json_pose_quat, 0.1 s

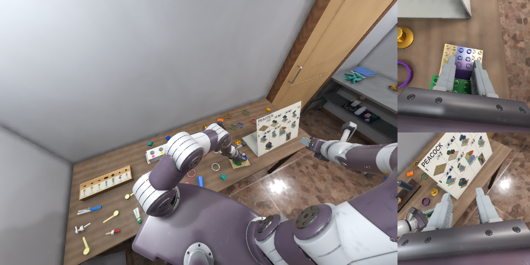R 459 -324 420, 71 1 -70, 1 -100 0, 43. L 496 -113 68, 37 -54 -76, -83 -56 -1, 30. Base. Camera 7 25 903, 56 20 -80, 34 -94 0
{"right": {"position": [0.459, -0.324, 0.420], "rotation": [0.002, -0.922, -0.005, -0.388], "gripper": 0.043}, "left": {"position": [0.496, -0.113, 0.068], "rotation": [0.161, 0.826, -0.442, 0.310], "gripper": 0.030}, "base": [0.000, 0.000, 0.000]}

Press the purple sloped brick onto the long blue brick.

{"right": {"position": [0.461, -0.325, 0.419], "rotation": [0.002, -0.922, -0.005, -0.386]}, "left": {"position": [0.495, -0.113, 0.060], "rotation": [0.159, 0.827, -0.442, 0.307], "gripper": 0.020}}
